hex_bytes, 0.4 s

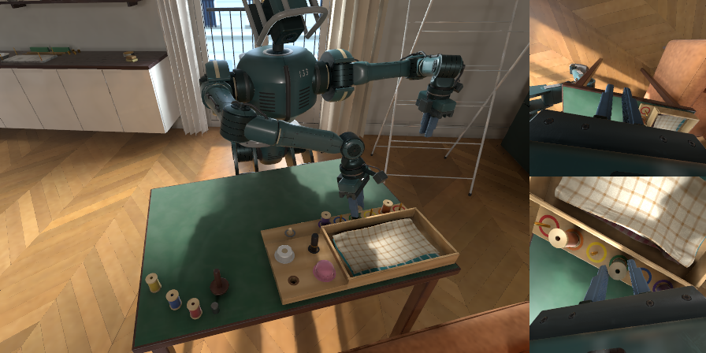R 260 615 640, 22 96 -15, -58 0 -82, 34. L 516 482 857, 1 100 -1, 23 -1 -97, 16. Base. Camera 666, -2 61 80, 100 3 0

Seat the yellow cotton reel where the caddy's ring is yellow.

8347FD743800800800B17800800800800800800DAE800800800
